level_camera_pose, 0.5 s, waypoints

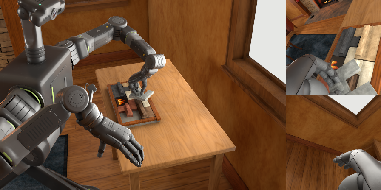R -94 614 644, 0 100 -1, 99 0 -16, 96, tips 15 -12 123, 21 106 124, 4 106 125, -13 107 122, -28 104 102. L -55 811 1301, 1 100 0, 89 -1 -46, 10, tips 15 -34 123, 24 -59 125, 6 -60 124, -10 -42 56, -22 -42 51. Base. Camera 910, -2 54 84, 100 4 0
R477654411500600499599500484096t500500500i500500500m500500500r500500500l500500500 L486703575501600500589499454010t500500500i500500500m500500500r500500500l500500500 B500500500

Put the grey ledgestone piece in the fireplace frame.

R477653411 L480703556501600500600499510000t503474489i498512495m500511495
